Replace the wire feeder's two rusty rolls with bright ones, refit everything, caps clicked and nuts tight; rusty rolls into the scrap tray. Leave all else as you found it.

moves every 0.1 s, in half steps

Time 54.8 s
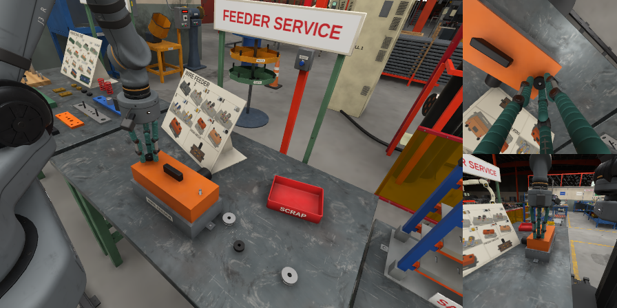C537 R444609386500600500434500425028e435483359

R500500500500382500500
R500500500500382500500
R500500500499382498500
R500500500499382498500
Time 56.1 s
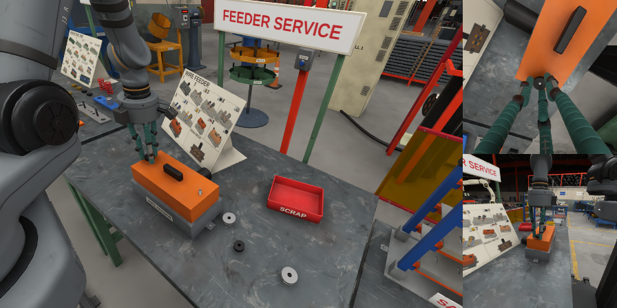C537 R444609386500600500542500409032e439482360

R500500500500616500500
R500500500500616500500
R500500500500618500500e483504498
R500500500500618500500
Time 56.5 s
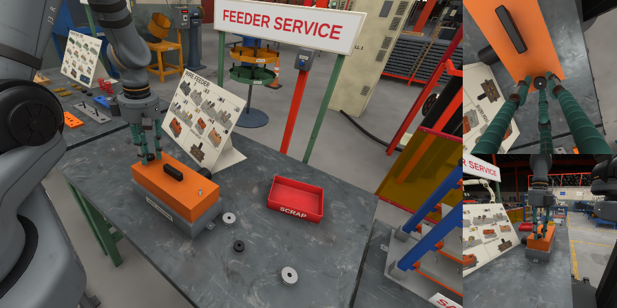C537 R444609386500600500456500410038e437482359

R500500500500618500500
R500500500500618500500
R500500500500618500500
R500500500500618500500
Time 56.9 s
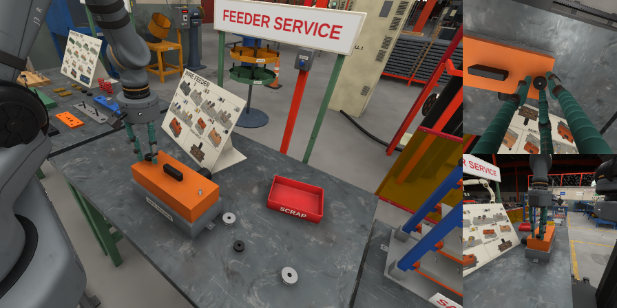C537 R444609386500600500402500478038e434483359

R500500500501618502500
R500500500501618502500
R500500500500616500500
R500500500500616500500
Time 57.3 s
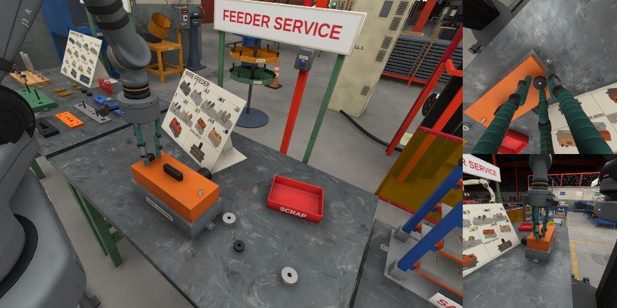C537 R444609386500600500422500563038e433484358

R500500500500618500500
R500500500500618500500e486508491
R500500500500616500500
R500500500500616500500
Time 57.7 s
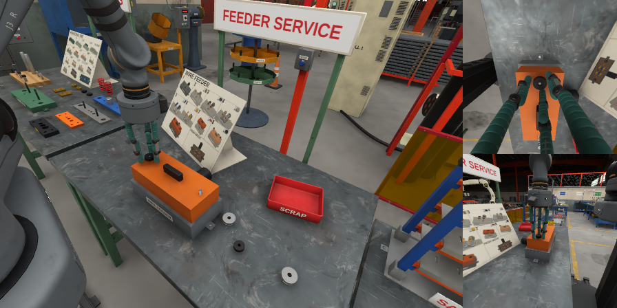C537 R444609386500600500500500600038e430486356

R500500500500618500500
R500500500500618500500
R500498500500616500500
R500500500500618500500
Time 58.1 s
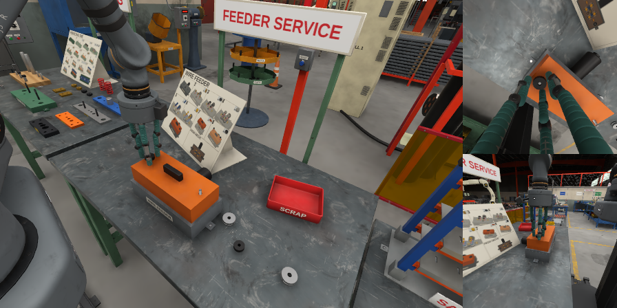C537 R444609386500600500578500562038e429487355

R500500500500618500500
R500500500500602500481
R500500500500518500500
R500500500500428500500
